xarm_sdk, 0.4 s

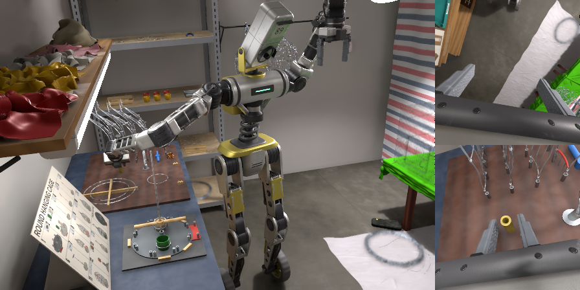R -219 -601 57, -71 19 -68, 26 97 0, 34. L 379 136 531, 0 0 -100, 0 100 0, 110. Base. Camera 1430 -873 791, -83 40 -38, 46 89 -6
right.set_servo_cartesian([-219.3, -600.9, 57.0, -179.8, -46.8, 165.0])
right.set_gripper_position(264)
left.set_servo_cartesian([379.5, 135.7, 531.3, -179.9, 0.0, 180.0])
left.set_gripper_position(850)
base.move(0.0, 0.0, 0.0)

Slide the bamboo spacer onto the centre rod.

right.set_servo_cartesian([-221.3, -600.4, 55.0, -179.8, -46.8, 165.0])
left.set_servo_cartesian([379.7, 135.8, 531.1, -180.0, 0.0, 180.0])
base.move(0.1, 0.0, 0.0)
